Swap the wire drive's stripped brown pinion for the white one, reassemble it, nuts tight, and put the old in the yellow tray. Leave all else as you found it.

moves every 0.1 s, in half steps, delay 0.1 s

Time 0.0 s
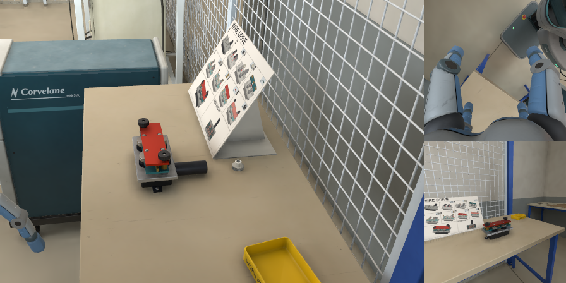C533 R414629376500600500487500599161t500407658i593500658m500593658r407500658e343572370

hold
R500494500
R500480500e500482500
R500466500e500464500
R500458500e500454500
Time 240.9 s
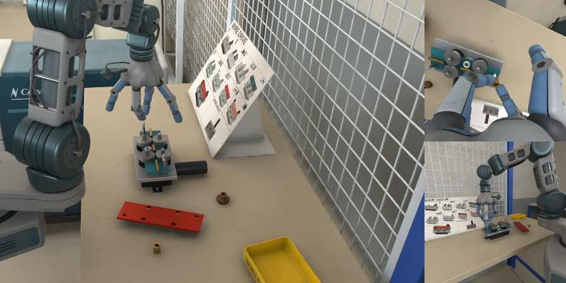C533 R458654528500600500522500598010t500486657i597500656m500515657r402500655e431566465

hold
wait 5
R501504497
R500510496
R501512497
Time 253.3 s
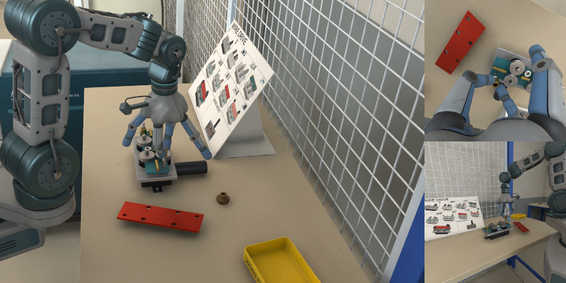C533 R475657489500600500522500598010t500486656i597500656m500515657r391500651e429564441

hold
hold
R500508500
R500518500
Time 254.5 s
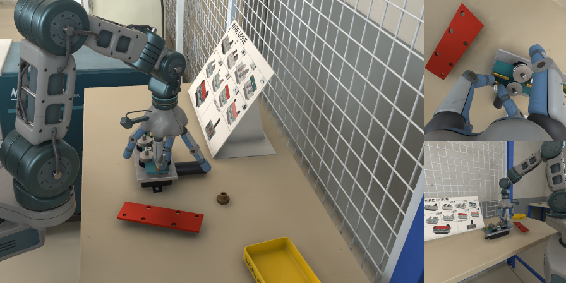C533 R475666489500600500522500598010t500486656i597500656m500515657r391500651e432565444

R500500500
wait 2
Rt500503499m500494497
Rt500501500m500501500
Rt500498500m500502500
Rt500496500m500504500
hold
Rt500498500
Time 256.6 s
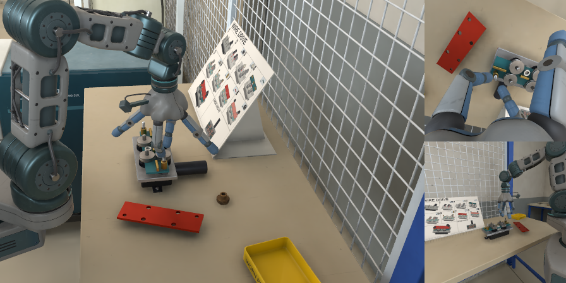C533 R475655489500600500522500598023t500479658i624500639m500521658r376500638e429564440

hold
Rt500499500m500501500
Rt500489503i496500503m500511503r504500503
Rt500466507i487500510m500534507r513500510
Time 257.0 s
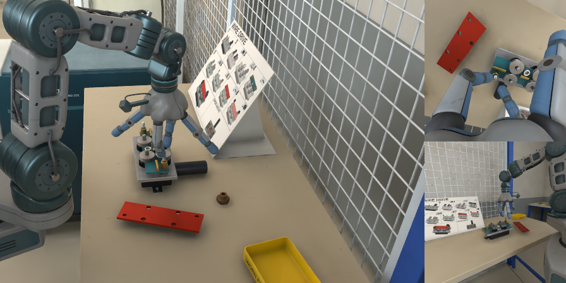C533 R475655489500600500522500598024t500479658i624500638m500521658r376500638e429564440

Rt500444504i477500516m500557504r523500516
Rt500442497i474500516m500561497r526500516
Rt500460493m500544493
Ri489500505r511500505
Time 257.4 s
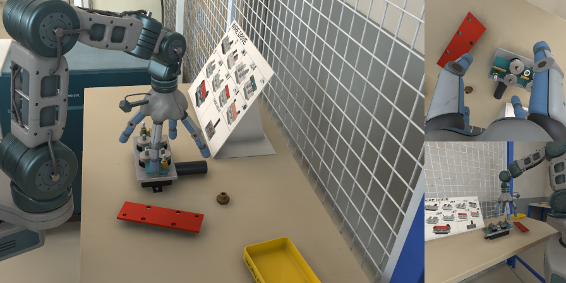C533 R475655489500600500522500598141t500418662i601500654m500579662r399500654e429564440

hold
Rt500498499
Rt500505499i494500500m500495499r506500500
R501500490500492500500t500511500i488500500m500489500r512500500
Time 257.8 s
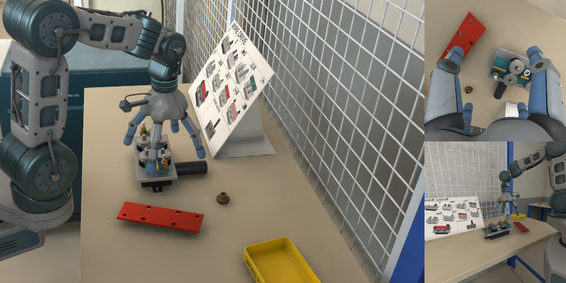C533 R475655489500600500522500598161t500407658i593500658m500593658r407500658e429564440

R500500477500482500500t500512500i488500500m500489500r512500500
R501500462500474500500t500512500i489500500m500489500r511500500
R500500453500466500500t500511500i489500500m500489500r511500500
R503500450500464500500t500511500i489500500m500489500r511500500
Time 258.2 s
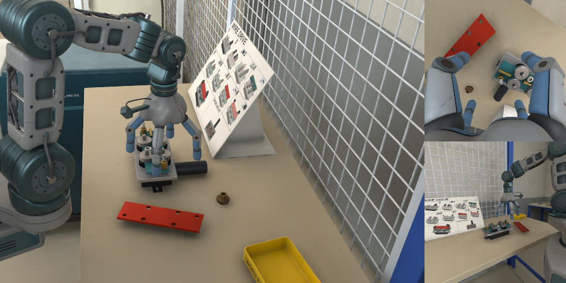C533 R476655483500600500507500600138t500422658i579500658m500579658r421500658e428564438

R502500448500464500500t500511500i489500500m500489500r511500500
R503502450500464500500t500511500i489500500m500489500r511500500
R503506450500462500500t500510500i489500500m500489500r511500500
R502516448499462498500t500504500i490500500m500490500r510500500
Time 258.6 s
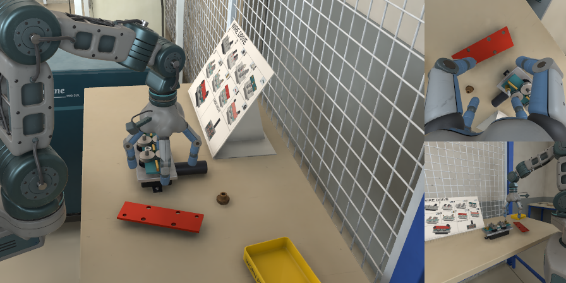C533 R476656473500600501480499598111t500436658i566500658m500566658r434500658e424563431

R500526449499464498500t500504500i496500500m500496500r504500500
R500536453500466500500t500501500i500500499m500500499r500500499
R502544457498470501500t500505499i495500499m500495499r505500499
R502550464498474501500t500500499i500500499m500500499r500500499
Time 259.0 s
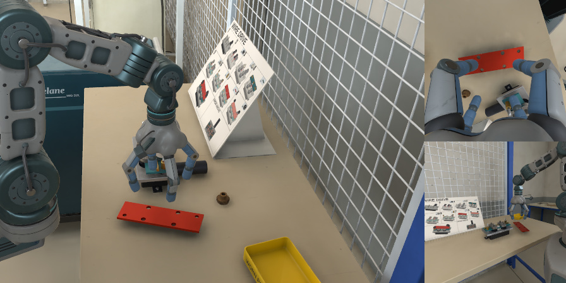C533 R476662462500600501455499589101t500441658i561500658m500561658r439500658e423563427

R502550471499480498500t500504500i494500500m500494500r506500500
R499544479499486498500t500499500i500500501m500500501r500500501
R500530488500492500500
R500516496t500498500i502500500m500502500
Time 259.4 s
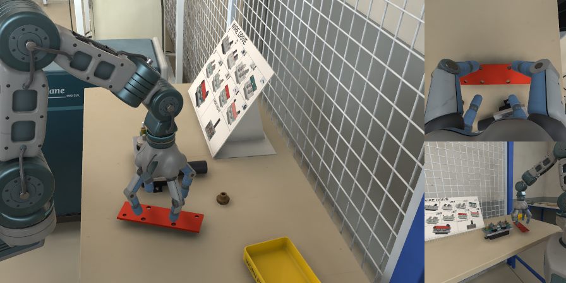C533 R476672457500600500443500582095t500443657i557500658m500557658r443500658e426564427

Ri501500500r499500500
hold
hold
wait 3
R500512500
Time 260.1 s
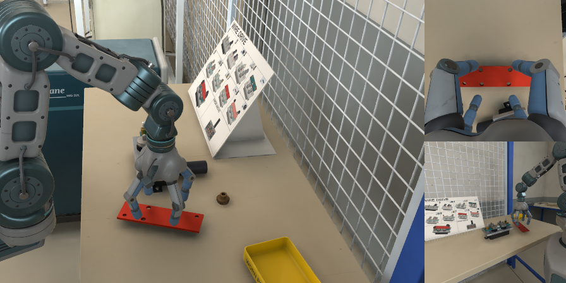C533 R476673457500600500443500582098t500442657i559500658m500559657r441500658e427564428

R501526502
R501536502
R500536500
R500526500
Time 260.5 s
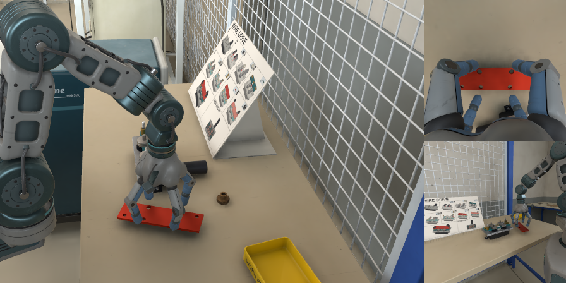C533 R477678457499600500443500582098t500442657i559500658m500559657r441500658e430565430

R500516500
hold
hold
hold
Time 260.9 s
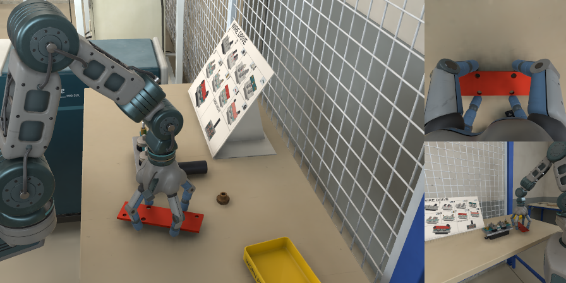C533 R477682457499600500443500582098t500442657i559500658m500559657r441500658e432566431

Rt500505500i495500500m500495500r505500500
hold
Rt500505500i495500500m500495500
Rt500505500i495500500m500495500r505500500
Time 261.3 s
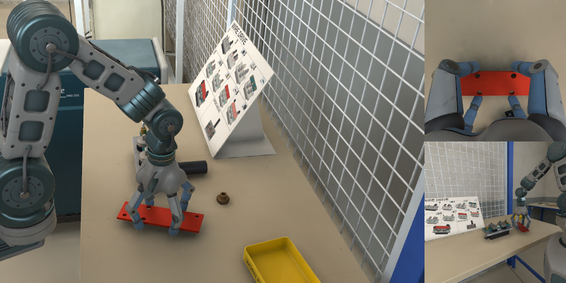C533 R477682457500600500443500582091t500446657i555500658m500555657r445500658e432566431

Rt500505500i495500500m500495500r505500500
Rt500499500i499500500m500495500r505500500
Rt500505500i492500499m500492499r508500499
Rt500515497i477500495m500478495r523500495
Rt500525493i463500488m500465489r535500488
Rt500525493i461500487m500463488r538500487
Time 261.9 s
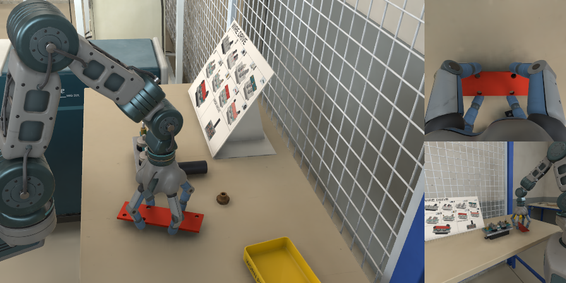C533 R477682457500600500443500582082t500450657i551500658m500550657r449500658e432566431

R500500500i463500487
Rm500463488
hold
Ri464500488
hold
R500498500
R500490500
R500478500
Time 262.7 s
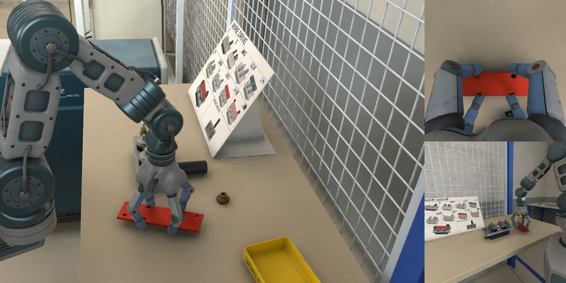C533 R477682457499600500443500582080t500451657i549500657m500550657r450500657e432566431

R499464505499502498500
R498452513499508498500
R495442526500518500500
R494436541501526502500
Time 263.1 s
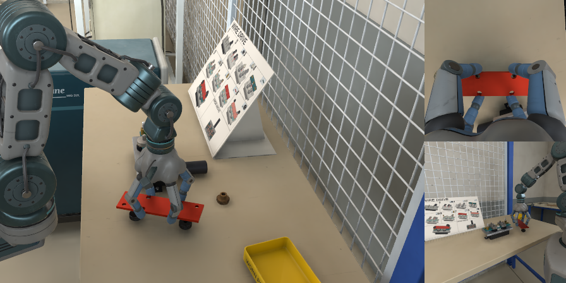C533 R476675458500600500445501584080t500451657i549500657m500550657r450500657e428565429

R491432552501532502500
R490430554500534500500
R490440546500530500500
R492456537500524500500
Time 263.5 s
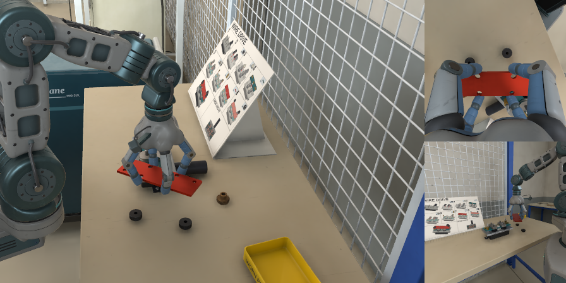C533 R474659469500600500467500594080t500451657i549500657m500550657r450500657e423563429

R495476538501524502500
R494490545501528502500
R491498552500532500500
R489500556500534500500
